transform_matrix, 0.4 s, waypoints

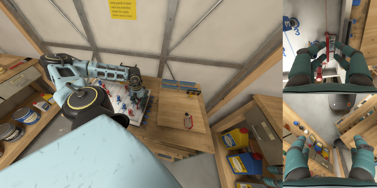R 358 -202 289, 0 0 -100, 0 100 0, 112, tips 19 -66 131, 19 66 131, -19 66 131, -19 -66 131. L 310 370 78, 6 -8 -99, 58 -81 10, 17, tips 19 17 131, 19 -16 131, -19 -16 131, -19 18 131. Base. Head 53 50. Camera 98 62 601, 38 52 -77, 80 -60 0
right matrix: -1.000 -0.001 -0.001 0.358 -0.001 1.000 0.001 -0.202 0.001 0.001 -1.000 0.289; gripper: 0.112; thumb: 0.019 -0.066 0.131; index: 0.019 0.066 0.131; middle: -0.019 0.066 0.131; ring: -0.019 -0.066 0.131
left matrix: 0.810 0.583 0.065 0.310 0.587 -0.806 -0.078 0.370 0.006 0.101 -0.995 0.078; gripper: 0.017; thumb: 0.019 0.017 0.131; index: 0.019 -0.016 0.131; middle: -0.019 -0.016 0.131; ring: -0.019 0.018 0.131
base: 0.000 0.000 0.000
head: 0.932 0.872

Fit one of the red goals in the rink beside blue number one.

right matrix: -1.000 -0.001 0.000 0.358 -0.001 1.000 0.002 -0.202 0.000 0.002 -1.000 0.289
left matrix: 0.810 0.584 0.054 0.309 0.587 -0.806 -0.079 0.370 -0.003 0.096 -0.995 0.078; gripper: 0.025; thumb: 0.019 0.020 0.131; index: 0.019 -0.021 0.131; middle: -0.019 -0.019 0.131; ring: -0.019 0.021 0.131
head: 0.929 0.872
